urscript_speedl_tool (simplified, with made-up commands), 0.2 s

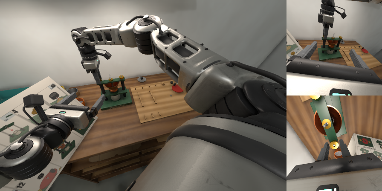R -246 314 453, 0 100 0, 20 0 -98, 34. L -208 260 260, 10 17 98, 99 0 -10, 106. Base. Head -44 44. Camera 501, 0 69 72, 100 0 0

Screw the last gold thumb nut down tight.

right: speedl(in_tool([0.000, -0.002, 0.002, 0.00, 0.00, -1.97]), a=5)
right: rq_move(176)
left: speedl(in_tool([0.000, 0.000, 0.000, 0.00, 0.00, 0.00]), a=5)
left: rq_move(10)
set_base([0.000, 0.000, 0.00])
set_head([0.00, 0.00])
